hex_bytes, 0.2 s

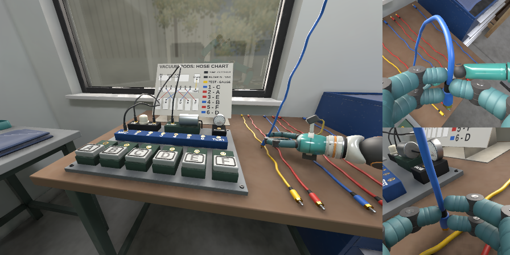R 262 211 399, -71 20 68, 70 17 69, 3, tips 0 -14 130, 12 5 131, -12 8 131. L 234 -206 290, 65 72 24, 50 -18 -85, 2, tips 0 11 129, 12 -6 132, -12 -9 130. Base. Head 0 23. Camera 251, 0 39 92, 100 0 0

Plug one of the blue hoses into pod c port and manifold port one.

800800800800800800FFF8007FC80C80081480E80081B809800800800800800800FFF800800800800800800800800800800800800800800
